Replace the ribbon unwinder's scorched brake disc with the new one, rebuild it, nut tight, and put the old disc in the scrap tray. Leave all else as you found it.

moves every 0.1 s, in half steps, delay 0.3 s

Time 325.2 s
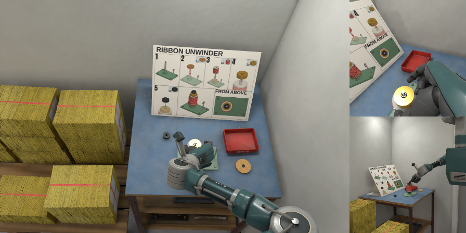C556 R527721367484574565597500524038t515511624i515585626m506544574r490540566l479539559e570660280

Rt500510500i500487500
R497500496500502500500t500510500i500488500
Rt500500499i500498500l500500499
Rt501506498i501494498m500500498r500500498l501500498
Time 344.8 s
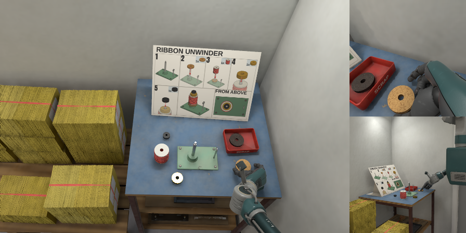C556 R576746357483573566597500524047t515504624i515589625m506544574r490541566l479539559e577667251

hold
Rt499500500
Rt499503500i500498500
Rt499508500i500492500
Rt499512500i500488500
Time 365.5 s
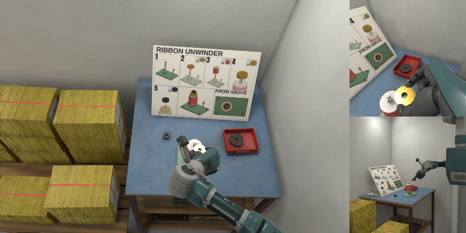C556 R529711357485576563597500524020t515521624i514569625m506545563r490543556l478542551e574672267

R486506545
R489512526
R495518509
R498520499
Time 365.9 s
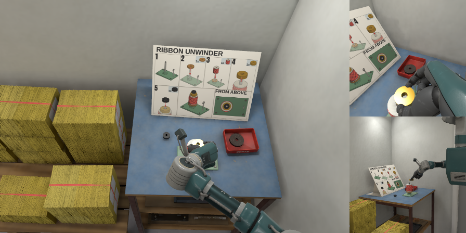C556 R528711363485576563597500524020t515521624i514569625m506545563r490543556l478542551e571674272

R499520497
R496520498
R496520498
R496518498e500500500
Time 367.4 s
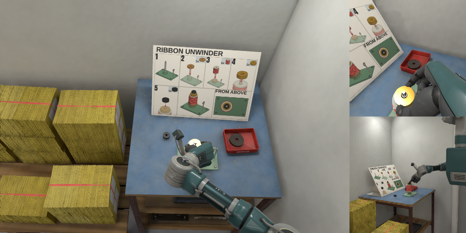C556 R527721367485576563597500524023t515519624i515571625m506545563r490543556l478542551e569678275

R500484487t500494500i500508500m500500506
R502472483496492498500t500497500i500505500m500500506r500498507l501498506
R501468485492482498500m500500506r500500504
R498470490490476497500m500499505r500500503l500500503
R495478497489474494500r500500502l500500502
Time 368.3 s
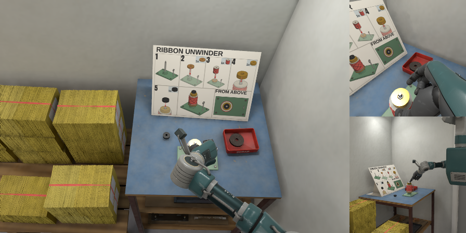C556 R527715364478580555593500538033t515513624i515580625m506543574r490541564l478540558e572673270

R474496525483452485500
R468500531482444482500
R463508537483440480500e485498537
R460512538485438477500e482498544
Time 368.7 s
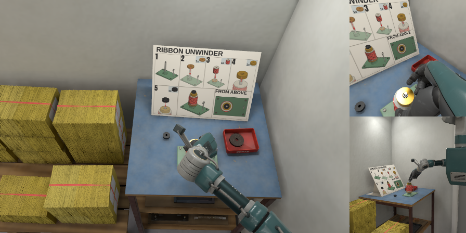C556 R524713366470586541581500559033t515513624i515580625m506543574r490541566l479539559e573671269

R457518541489438474500e475502552
R454524541491438473500
R450534544493438474500
R448542545496438473500
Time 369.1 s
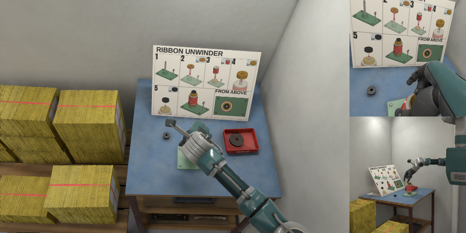C556 R517715373470594517550500587033t515513624i515580625m506543574r490540566l479539559e570671277

R445556546499440472500
R446566544503444472500
R455566535504456479500
R467554524505468487500
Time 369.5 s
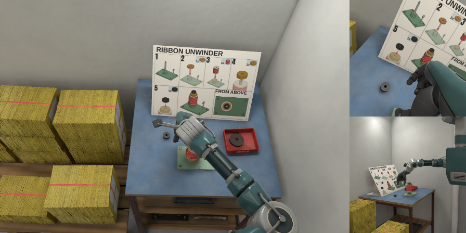C556 R508722382484599501508500600033t515513624i515580625m506543574r490540566l479539559e563673289

R484532510504484493500
R495512502
hold
R497498496500500500500
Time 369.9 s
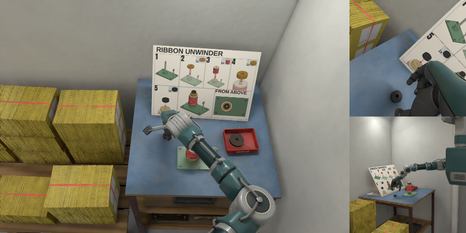C556 R500735390499600499475500597033t515513624i515580625m506543574r490540566l479539559e554678299

hold
hold
R498498499t500497501i501504501m500500505
Rt500490501i504512501m499505523
Rt500481500i505520500m498529544
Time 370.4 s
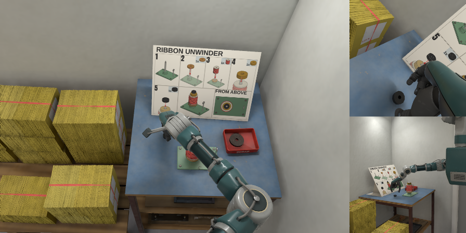C556 R499737390500600500473500596033t515513624i515580625m506543574r490540566l479539559e554678299

Rt500479498i506519498m497552542
Ri506512497m499554523
Rm503532505
Rm503515500
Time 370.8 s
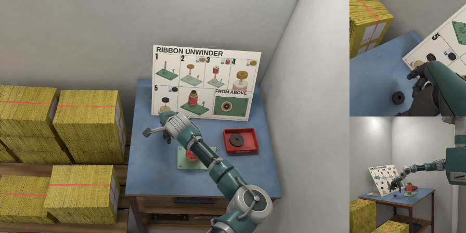C556 R499737390500600500473500596066t515498625i519598626m504559612r490540566l479539559e554678299

hold
Rt500499500
hold
R498504499t500508501i500499500m500496500
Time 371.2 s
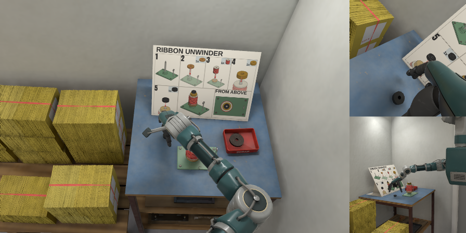C556 R499737390500600500473500596096t515488623i524602626m506605625r490540566l479539559e554678299

R501518503t500513502i500493500m500490500
R503530506t500514501i500492499m500488500e493506505
R503536506i500494498m500488500
R501532503i500492499m500488500
R498526499i500488500m500488500
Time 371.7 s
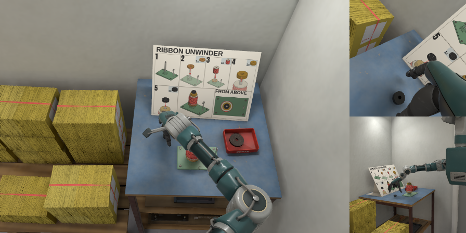C556 R499738390500600500473500596090t515494624i523598627m506601625r490540566l479539559e553679300

R496518498t500502498i500494500m500495500
Rt500508499i500495500m500495500
R499502497t500503500m500498500
Ri500499500m500499500
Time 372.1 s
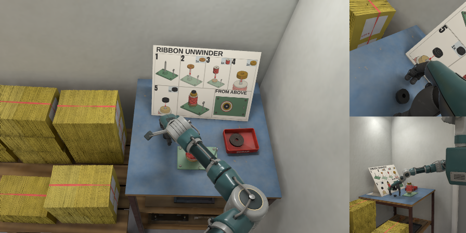C556 R500745392500600500473500596066t515504625i523585625m506585625r490540566l479539559e552681300

Rt500504500i500499500m500499500
Rt500506500i500498500m500498500r500500499
Rt500503500i500497500m500497500r500500501
Rt500505500i500492500m500492500r500500501
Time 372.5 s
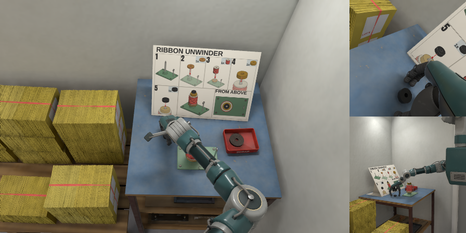C556 R500746391500600500473500596058t515508624i523581625m506581625r490540566l479539559e552682300

Rt500510500i500488500m500488500
Rt500512500i500488500m500488500
Rt500511500i500488500m500488500
Rt500510500i500495500m500495500
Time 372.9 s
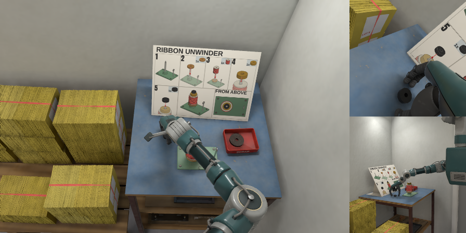C556 R500746391500600500473500596049t515513624i523577625m506577625r490540566l479539559e552682300

Rt500506500
Rt500503499i500499499m500498499r500500499
Rt501506498i499495499m500495498r500500497l500500498
R498494499t501509497i499494498m500494497
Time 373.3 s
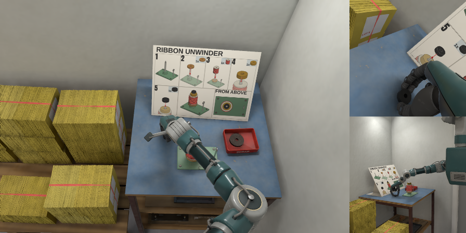C556 R500746391500600500473500596024t515525625i524564626m506564626r490540567l479539559e552682300

R496480498500498500500r500500497l501500497
R499464497500490500500t501512497i499493498m500493498r500500497
R504450493500466500500r500500497l501500498
R508444488501442498500r500500497l500500498
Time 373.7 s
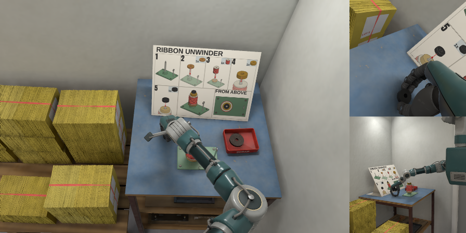C556 R500746391500600500473500596023t515526624i523563625m506563625r490540564l479539558e552682300

R515446488501428498500m499494498r500500497l500500498
R517454484500424500500
R521458481499422502500r500501497l500501498
R522460480500422500500
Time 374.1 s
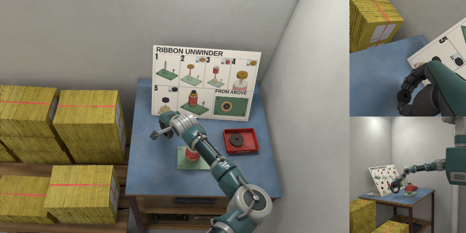C556 R501738391500600500453500588022t515526624i523563625m507562625r490540561l479540555e554678299

R525462477500422500500
R529462474500424500500r499501499l500501499
R533462472498424499500e470480532
R538458470498424499500e466470539
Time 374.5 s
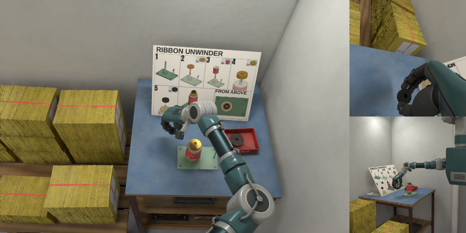C556 R506729388501600500414500551022t515526624i523563625m506562625r490540558l479540553e553676300

R545452465498422499500r500502499l500501499
R550448460498426499500
R547450461499440497500
R537456467499458497500
